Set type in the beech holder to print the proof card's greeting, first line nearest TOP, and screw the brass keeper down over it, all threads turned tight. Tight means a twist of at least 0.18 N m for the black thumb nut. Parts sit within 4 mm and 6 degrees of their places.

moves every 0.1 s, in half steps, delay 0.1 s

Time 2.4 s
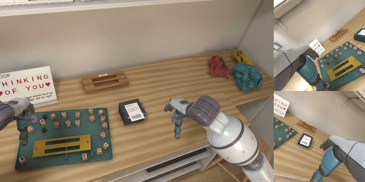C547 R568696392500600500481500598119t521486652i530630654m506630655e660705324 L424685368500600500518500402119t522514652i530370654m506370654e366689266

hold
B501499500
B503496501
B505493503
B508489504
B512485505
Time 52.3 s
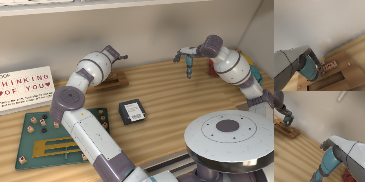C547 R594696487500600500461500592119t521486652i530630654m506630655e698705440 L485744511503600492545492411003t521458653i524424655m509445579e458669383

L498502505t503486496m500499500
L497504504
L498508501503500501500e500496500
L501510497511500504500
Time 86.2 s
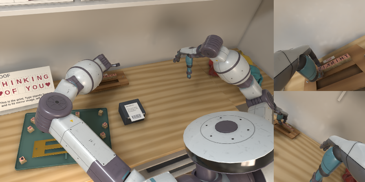C547 R594696487500600500461500592119t521486652i530630654m506630655e698706441 L472747505498600504547504412004t521459653i524425655m509444579e449668372

Li500499500
L499500503
Lt501500500i500499500
L500496500t501501500
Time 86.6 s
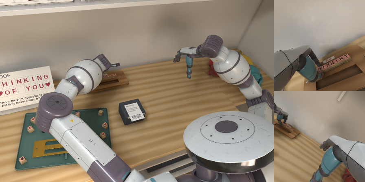C547 R594696487500600500461500592119t521486652i530630654m506630655e698706441 L472747506498600504546504412007t520461653i524424655m509444579e449668372

L500490500t500503500i499497500
L502478499t500504499i499497499
L501458493500506500500t500502500m500500501
L503442483500514500500i500498500m500499504
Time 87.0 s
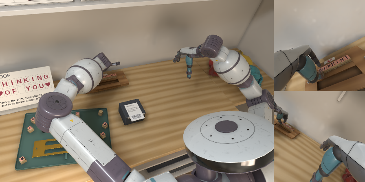C547 R594696487500600500461500592119t521486652i530630654m506630655e698706441 L472744505498600504546504411011t521464652i523421655m509444579e449667372

Re502500499 L506448462498530501500m500501505e471476454
L511468441498548501500t501503500i500497500m500501509e456486435
L513486422498564501500m500500506e444506418
L513498409496574502500m500498505e441522413
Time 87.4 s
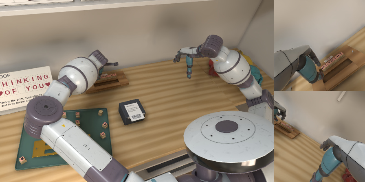C547 R594696487499600500461500592119t521486652i530630654m506630655e698706441 L474735497497600504522504403013t521465653i523418655m509446587e443663363

Re504494498 L516502405496578500500m500500503e447530415
L516500407497578499500m499500503
L518506406495578498500e459572435
L517502404495580498500m500500502e464588442
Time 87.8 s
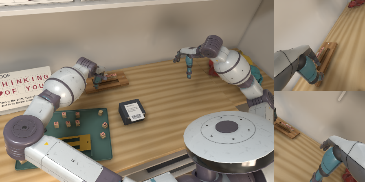C547 R594696487500600500461500592119t521486652i530630654m506630655e698705440 L477735477497600504468503405016t522467653i523417654m508445591e432668346

L515504399495584498500e474576452
Re496504502 L515502395495588498500m500501501
L520502392493590499500m500501501
L522504391493592499500
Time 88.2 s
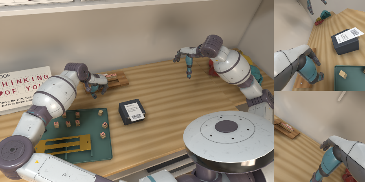C547 R594696487499600500461500592119t521486652i530630654m506630655e698705440 L481735456498600503420500440016t522467653i523417654m509445592e427682335

L520502392493592499500e497514490
L519502390493592499500e500506500
L521500389493592499500e500504500
L521502389494592501500e501506506
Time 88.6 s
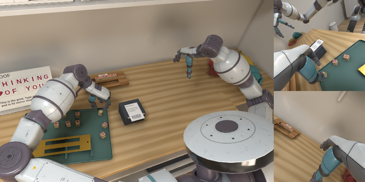C547 R594696487500600500461500592119t521486652i530630654m506630655e698705440 L485735433499600503400499501015t522467653i523417654m509446593e425686331

L519502395494588501500e502496504
L517506404492580502500e502490504
L515508421494568501500e502492504
L510526444494548501500e501506506
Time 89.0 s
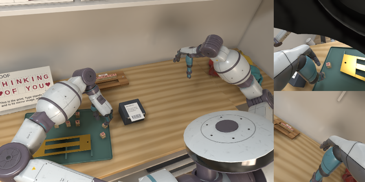C547 R594696487500600500461500592119t521486652i530630654m506630655e698705440 L489735413500600502418499557015t522467653i523417654m509446593e425686330

L506536466494528501500
L502536486496514500500
L503522496
L501510497
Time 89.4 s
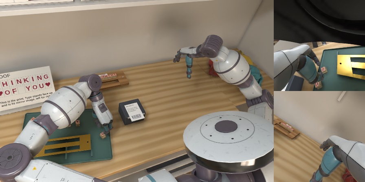C547 R594696487500600500461500592119t521486652i530630654m506630655e698706441 L490742407500600500430500571015t522467653i523417654m509446593e425688330

hold
hold
hold
hold
L503508496
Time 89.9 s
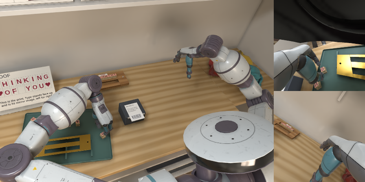C547 R594696487500600500461500592119t521486652i530630654m506630655e698706441 L490742406500600500430500571015t522467653i523417654m509446593e425688330

L505514491
L505518491
L504518494
L501518497498498501500
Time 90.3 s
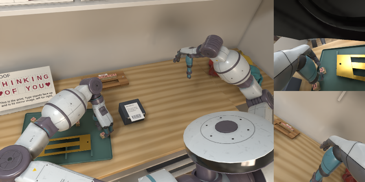C547 R594696487500600500461500592119t521486652i530630654m506630655e698706441 L491745405500600500430500571015t522467653i523417654m509446593e425690330

L499516498
L500514500500500500500
L500512500
L500508500t500496500i500504500
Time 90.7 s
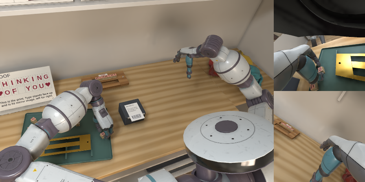C547 R594696487500600500461500592119t521486652i530630654m506630655e698706441 L491748404500600499429500571015t522467653i523417654m509446593e425691330

L500504500t500493501i501507501
L500502500t500490501i501509501
Lt500497499i500504499m500500499
Lt500501500i500502500m500499500
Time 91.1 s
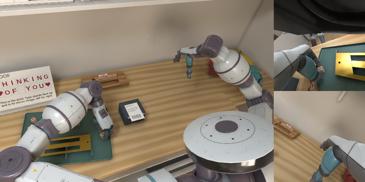C547 R594696487500600500461500592119t521486652i530630654m506630655e698706441 L491749404500600499429500571005t522460654i524424656m509446593e425692329

Lt500494498i501508498m500500499
Lt501487497i502514497m500500496
Lt502482495i503517494
Lm500500496
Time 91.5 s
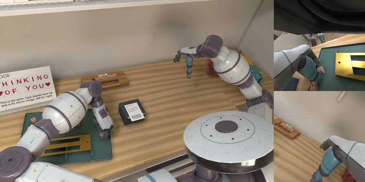C547 R594696487500600500461500592119t521486652i530630654m506630655e698706441 L491749404500600499429500571004t521460653i524426655m509446590e425692329

Lt502483495i503516494m500500496
L500498500m500500496
L500492500i502516495m500500496e501488502
L501480502
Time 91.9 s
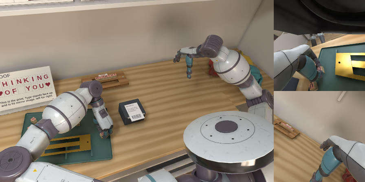C547 R594696487500600500461500592119t521486652i530630654m506630655e698706441 L491749404500600499429500571004t521460653i525426655m509445585e425692329

L502456504500498500500m500500496
L500440509500492500500
L494440528500478500500m500500496
L488456548498460501500e502480508
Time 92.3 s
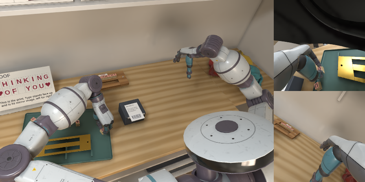C547 R594696487500600500461500592119t521486652i530630654m506630655e698705440 L491739406500600500427500568004t521460653i524426655m509445581e425688330

L483478573497440499500m500499498e502488508
L476492592497426499500e501490502
L473498603500416500500
L471500608501410502500
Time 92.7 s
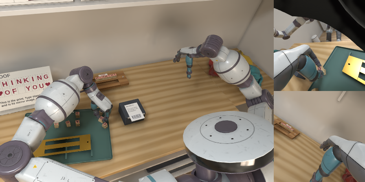C547 R594696487500600500461500592119t521486652i530630654m506630655e698706441 L487735422500600497405501530004t521460653i524426655m509444579e425685332

L472502610501408502500e501494502
L473502612501408502500e502486504
L473500612501410502500e504482507
L472502610502410504500e506484517
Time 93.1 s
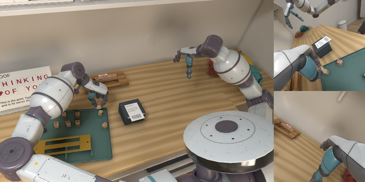C547 R594696487500600500461500592119t521486652i530630654m506630655e698705440 L481735444501600494406499466004t521460653i524426655m509444579e426683334

L472500610502408504500e510474524
L474500609502408504500e514468533
L474500609501410506500e520460541
L475502606501412506500e528454551
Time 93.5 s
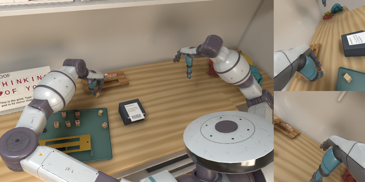C547 R594696487500600500461500592119t521486652i530630654m506630655e698705441 L476735467503600492446495416004t521460653i524426655m509444579e429678340

L475500606502414508500e537452566
L475500606502414508500e547452577
L476502601500416509500e557460588
L476500597500422509500e566464592
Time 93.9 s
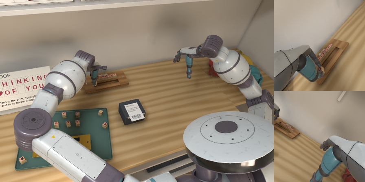C547 R594696487500600500461500592119t521486652i530630654m506630655e698706441 L470736488504600492504491400004t521460653i524426655m509444579e436669354

L482506576500438509500e561474579
L487514555501456506500
L493520530501474506500
L495520513500488504500
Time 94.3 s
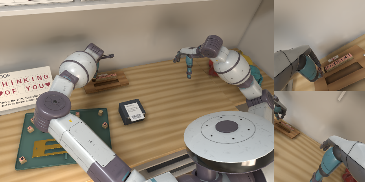C547 R594696487500600500461500592119t521486652i530630654m506630655e698706441 L467737503504600492543491410004t521460653i524426655m509444579e448665370

L498516501
hold
hold
L501500502501500502500
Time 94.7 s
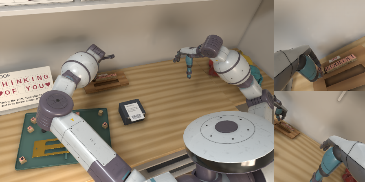C547 R594696487500600500461500592119t521486652i530630654m506630655e698705441 L466740503503600492546491412004t521460653i524426655m509444579e450666373

hold
L500500500
hold
hold
L502506499
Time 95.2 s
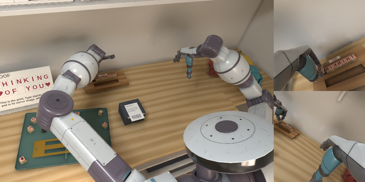C547 R594696487500600500461500592119t521486652i530630654m506630655e698706441 L466740504502600492546492411004t521460653i524426655m509444579e450665373

L503514501501500497500t503483495
L503520501
L500522500
L500518500
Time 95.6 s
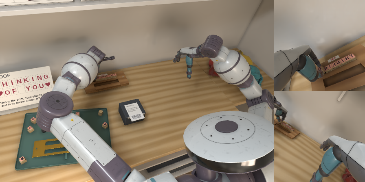C547 R594696487500600500461500592119t521486652i530630654m506630655e698706441 L467743504503600492546492411004t522459653i524426655m509444579e450667373

L500514500
L501506502
L499502503
L498502505
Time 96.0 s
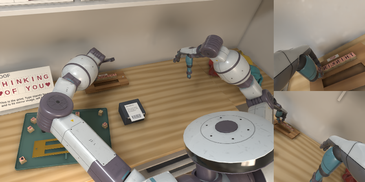C547 R594696487500600500461500592119t521486652i530630654m506630655e698706441 L467745504503600492546492411004t522459653i524426655m509444579e450669373

L498502505
L499504503
L500506500501500502500
L500510496509500505500e491492487
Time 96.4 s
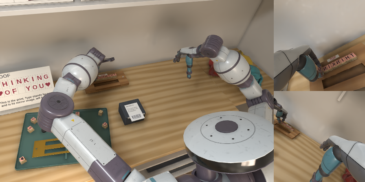C547 R594696487500600500461500592119t521486652i530630654m506630655e698706441 L467745504503600492546492411004t522460653i524426655m509444579e450669374

L503510492517500507500
L503506492517500507500
L504506494512500505500
hold
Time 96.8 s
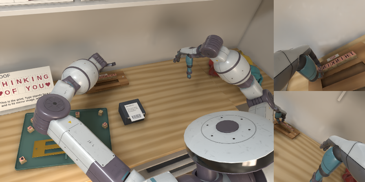C547 R594696487500600500461500592119t521486652i530630654m506630655e698705440 L467747503499600502546502411004t522460653i524426655m509444579e447668370

L500502500
Lt502484496i502515495
hold
hold
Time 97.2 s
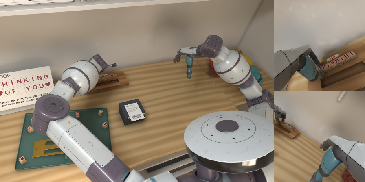C547 R594696487500600500461500592119t521486652i530630654m506630655e698705440 L467747504498600503546504411004t522460653i524426655m509444579e447668369

Lt501492498i501508498
Lt500500499i501500500
L499500503t500501500i500499500
hold
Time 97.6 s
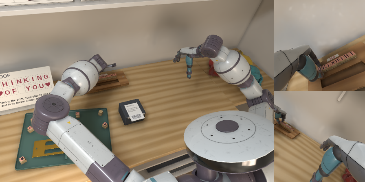C547 R594696487500600500461500592119t521486652i530630654m506630655e698705440 L467747504498600503546504411006t522461653i524425656m509444579e447668369

Lt500501500i499500500
L500496500i500499500
L500488500t500504499i499495499m500500501
L499478498t500505499i499494499m500500502
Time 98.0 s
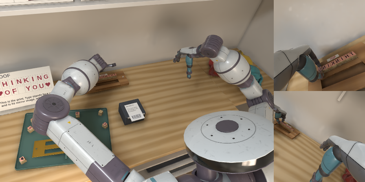C547 R594696487500600500461500592119t521486652i530630654m506630655e698705440 L467747504498600503546504411008t521462653i524424655m509444579e447668370

L497458490502502499500t500503500i499496500m500501509
L492442479500506500500t500500501m500501506e486472471
L478446455500512500500m500501509e471470450
L465468430498518501500t500501500i500498500m500500507
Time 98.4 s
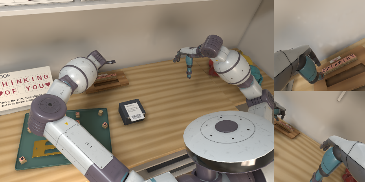C547 R594696487499600500461500592119t521486652i530630654m506630655e698705440 L466738501498600504543504410013t521466653i523419655m509446586e445665366

L450484404499522498500
L444498387497528499500e433512377
L440502378497530499500e438512370
L441502375497530499500e445520367
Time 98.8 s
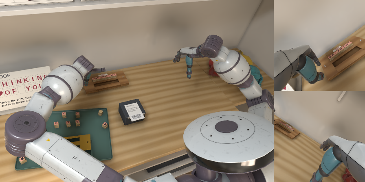C547 R594696487499600500461500592119t521486652i530630654m506630655e698706441 L456735481498600503527504404015t521467653i523417655m509446592e434664346

L441500375496530497500e453524365
L441502375496532497500e462528365
L439502376496532497500e471532369
L438504375496532497500e478540370
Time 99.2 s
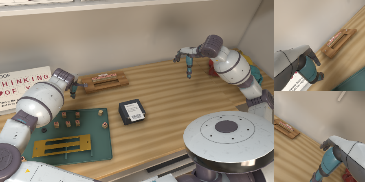C547 R594696487499600500461500592119t521486652i530630654m506630655e698706441 L444735455498600503505503400016t521467653i523416655m509446592e424668319

L439500376497530499500e487538379
L441502375496530500500e494538380
L440502374496532500500e501536390
L439500376496532497500e507532396
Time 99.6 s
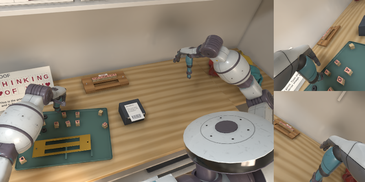C547 R594696487499600500461500592119t521486652i530630654m506630655e698706441 L432735429498600502484502401016t521467653i523416655m509446592e421676292

L439500376496532497500
L439502376496530497500
L439504376495530498500
L439502376495532498500
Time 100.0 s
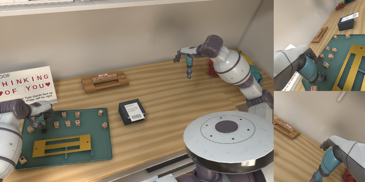C547 R594696487499600500461500592119t521486652i530630654m506630655e698706440 L420735404499600502462502407016t521467653i523416655m509446592e423683271

L439502376496532500500
L439502376497530499500
L443504385496528497500
L451506401495524498500
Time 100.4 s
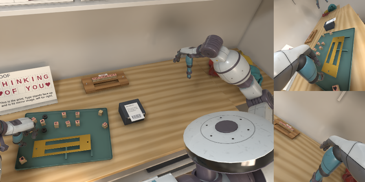C547 R594696487499600500461500592119t521486652i530630654m506630655e698706441 L408735378499600502443501418016t521467653i523416655m509446592e428689256

L465522428496518500500
L478534455496512500500
L488536477e505510497
L495526494
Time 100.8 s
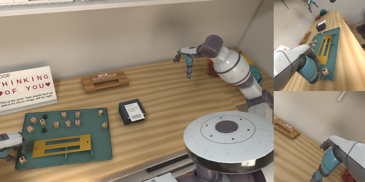C547 R594696487500600500461500592119t521486652i530630654m506630655e698706441 L401740365500600500434500425016t521467653i523416655m509446592e431691249

hold
L500504500
hold
hold
hold
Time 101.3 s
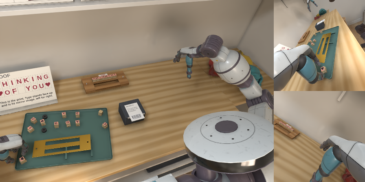C547 R594696487500600500461500592119t521486652i530630654m506630655e698706441 L401742365500600499434500425016t521467653i523416655m509446592e431692249

L505508502
L512514505500502500500
L512518505
L508518503
L504518500
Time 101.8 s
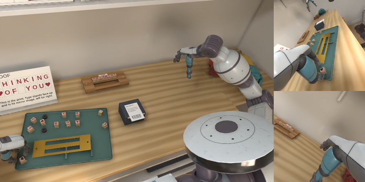C547 R594696487500600500461500592119t521486652i530630654m506630655e698706441 L403744365500600499433499426016t521467653i523416655m509446592e430692249

L502516499
L500514500
L498512501t500498500i500503500
L500508500t500495500i500507500
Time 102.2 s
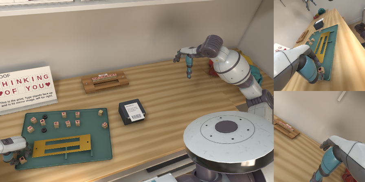C547 R594696487500600500461500592119t521486652i530630654m506630655e698706441 L403748365500600499433499426016t521467653i523416655m509446592e431692249

L500504500
Lt500496500i501507500
Lt500496500i501505500
Lt500496500
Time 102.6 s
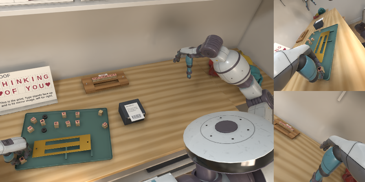C547 R594696487500600500461500592119t521486652i530630654m506630655e698706441 L403749365500600499433500426007t521462653i523423655m509446592e431692249

Lt500498499i500505498
Lt501492497i502511496m500500498
Lt502486496i503516495m500501496
Lt502484495i503515495
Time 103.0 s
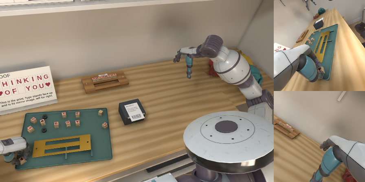C547 R594696487500600500461500592119t521486652i530630654m506630655e698706441 L403749365500600499433500426005t521462653i524427655m509446592e431692249

Li502515495m500500496
Lt502484496m500500496
L500492500m500500496
L501478502m500500496
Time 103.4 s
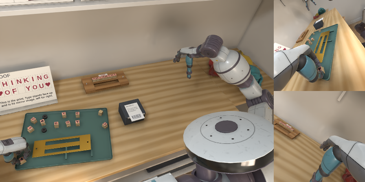C547 R594696487500600500461500592119t521486652i530630654m506630655e698706441 L403749365500600499433500426004t521461653i524427655m509446587e431692249

L504454504500498500500
L511436513500496500500t502484495m500500496
L525438532500492500500
L541458556503488501500
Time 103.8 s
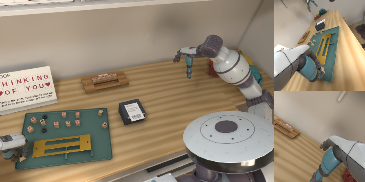C547 R594696487500600500461500592119t521486652i530630654m506630655e698706441 L404741367500600500434500425004t521461653i524427655m509446582e430692249

L558480581503480501500m500499498
L571494599503476501500
L578500609504474500500
L582502611505472502500
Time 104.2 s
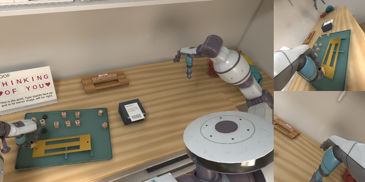C547 R594696487500600500461500592119t521486652i530630654m506630655e698706441 L415735382499600500444500417004t521461653i524427655m509445579e428689255

L583500613507472501500
Re502500499 L584500615507472501500e481472570
L584500615507472501500e484466580
L585498618507470501500e484460590
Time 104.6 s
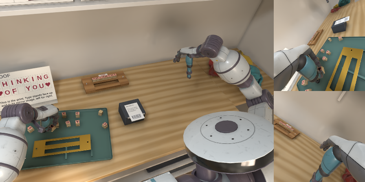C547 R594696487500600500461500592119t521486652i530630654m506630655e698706441 L431735405499600502462501408004t521461653i524427655m509445579e424685268

L587502618507470501500
L584502615507472501500
L583502613507472501500e498464613
L583500613509472500500e505466623
